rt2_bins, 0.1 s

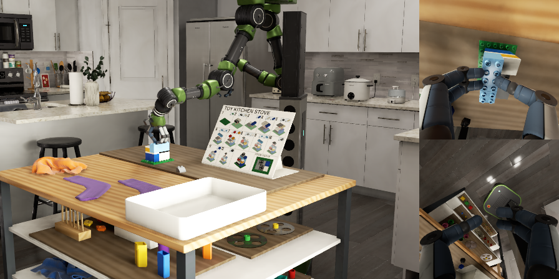R 347 -174 1120, 0 0 -100, -79 -62 0, 21, tips 0 -19 129, 12 18 131, -12 18 131. L 412 668 971, 1 0 -100, 92 -40 1, 16, tips 0 17 128, 12 -16 130, -12 -16 130. Base. Camera -562 2811 1410, 31 -93 -18, -95 -32 0

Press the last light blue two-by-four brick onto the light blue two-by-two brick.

0 128 128 128 128 128 128 214 128 128 128 128 128 128 128 128 128 128 128 134 128 128 128 219 128 128 128 128 127 128 128 127 128 128 128 128
